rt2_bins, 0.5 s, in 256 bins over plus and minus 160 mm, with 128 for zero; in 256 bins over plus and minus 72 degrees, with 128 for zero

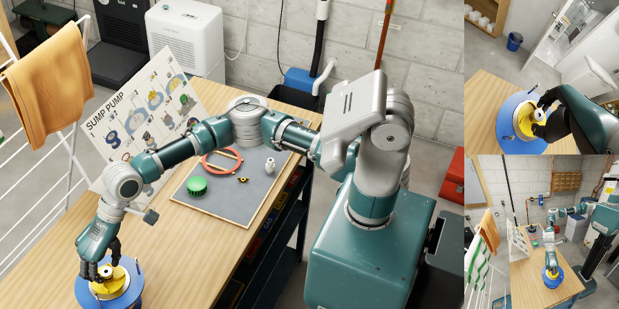R 565 123 150, 0 -1 -100, 21 98 -1, 32, tips 15 23 124, 23 71 125, 6 71 125, -10 40 66, -22 39 59. Base. Camera -15 620 1194, 33 -64 -70, -89 -45 -1

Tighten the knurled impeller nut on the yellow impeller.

0 128 129 126 129 129 209 198 128 132 128 128 122 128 128 124 128 128 128 128 128 128 128 128 128 128
